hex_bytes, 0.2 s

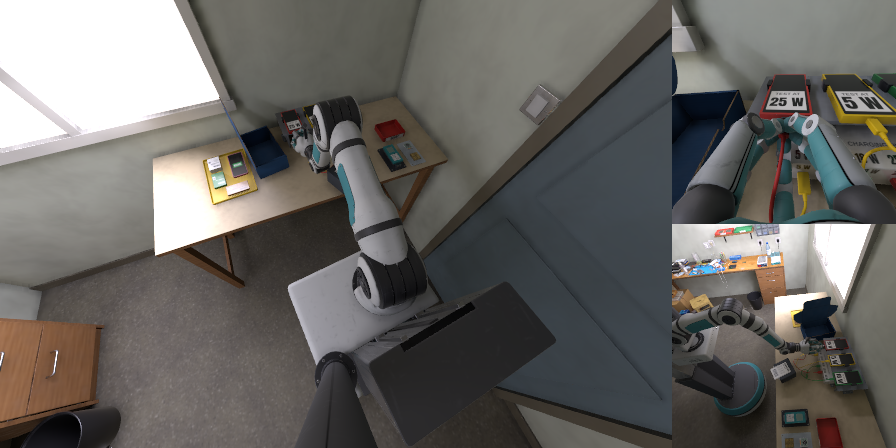R -176 744 864, -44 19 88, 57 82 11, 5, tips 0 -9 145, 9 -3 145, 7 9 147, -6 9 145, -11 -4 146. Base. Camera 1696, 0 89 46, 100 0 0

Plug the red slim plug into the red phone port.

8047FE813800800800D18800800800800800800800800800800800800800800800800800800
